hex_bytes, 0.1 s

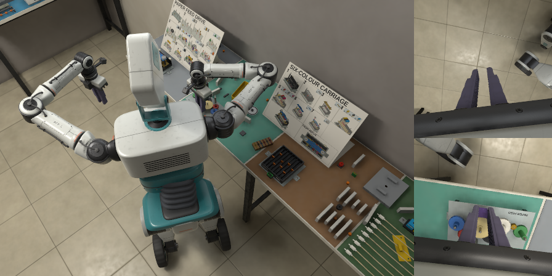R -101 1283 1071, 0 100 0, -65 -1 76, 19. L -582 1212 1082, 0 100 0, 86 0 -50, 19. Base. Camera 2150, -5 82 57, 100 6 0

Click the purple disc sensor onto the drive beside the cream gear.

800800828800800800FF3800800800800800800DAE800800800
